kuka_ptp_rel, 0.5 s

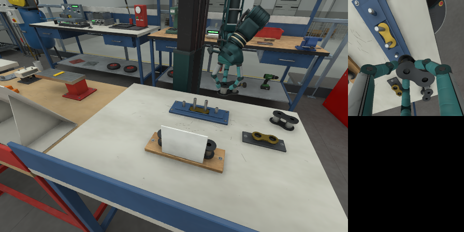R joints 58 3 121 -39 -108 -123, 190 -294 149, 2 2 -100, 68 74 2, 41, tips 0 -27 152, 26 15 151, -26 15 152. Torso joints 828. Base. Camera 313 -929 441, -40 69 -61, 86 51 2

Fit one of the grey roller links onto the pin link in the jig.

PTP_REL {A1 18.87, A2 4.90, A3 -6.26, A4 0.35, A5 -0.22, A6 1.65}
GRIP(26.5)
